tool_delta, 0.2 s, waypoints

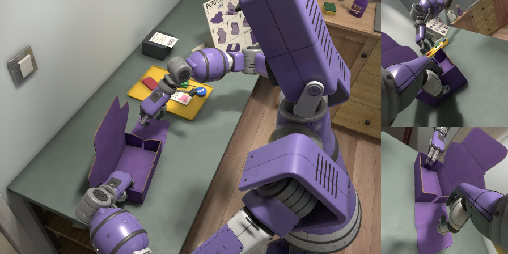R -65 910 812, -8 100 5, -75 -3 -66, 19, tips 17 23 106, 17 70 107, 6 43 74, -10 40 66. L -130 949 545, 4 98 22, -30 22 -93, 5, tips 17 -39 123, 24 -59 125, 6 -59 124, -10 -44 55. Base. Camera 994, 6 75 66, 100 -8 0

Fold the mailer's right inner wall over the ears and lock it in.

R491498503495505483499t500500500i500500500m500500499r500500500 L504505515499504499495t499494498i499505498m500502499r500500500 B500500500
